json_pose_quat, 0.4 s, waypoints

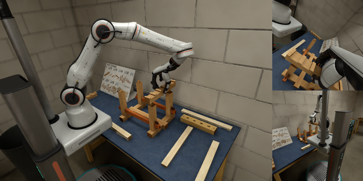R 501 -234 302, -1 1 -100, -1 100 1, 34, tips 21 40 176, 34 94 177, 8 95 177, -15 60 80, -31 60 72. Base. Camera -236 -784 804, 61 64 -47, 68 -72 -10
{"arm": {"position": [0.501, -0.234, 0.302], "rotation": [0.004, 0.003, -1.000, -0.005], "gripper": 0.034, "thumb": [0.021, 0.040, 0.176], "index": [0.034, 0.094, 0.177], "middle": [0.008, 0.095, 0.177], "ring": [-0.015, 0.060, 0.080], "little": [-0.031, 0.060, 0.072]}, "base": [0.000, 0.000, 0.000]}

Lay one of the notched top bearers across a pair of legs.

{"arm": {"position": [0.501, -0.234, 0.299], "rotation": [0.002, 0.004, -1.000, -0.001], "gripper": 0.019, "thumb": [0.024, 0.073, 0.164], "index": [0.031, 0.077, 0.173], "middle": [0.008, 0.079, 0.171], "ring": [-0.015, 0.061, 0.080]}}
